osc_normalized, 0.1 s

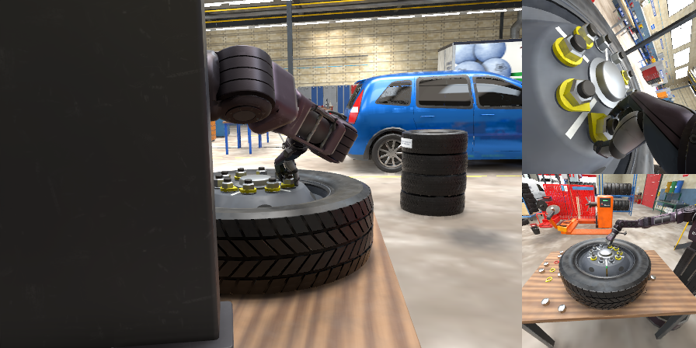R 656 -314 223, 19 -24 -95, 77 64 0, 23, tips 12 14 104, 13 63 105, 5 37 54, -8 36 48, -18 35 43. Base. Camera -573 -140 463, 98 -7 -17, -8 -100 -3

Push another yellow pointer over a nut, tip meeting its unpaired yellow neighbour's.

[0.004, 0.000, 0.007, 0.000, 0.000, 0.000, 0.37, 0.000, -0.014, 0.006, -0.001, 0.019, 0.000, 0.000, 0.000, 0.000, 0.000, 0.000, 0.000, 0.000, 0.000, 0.000, 0.000, 0.000, 0.000]
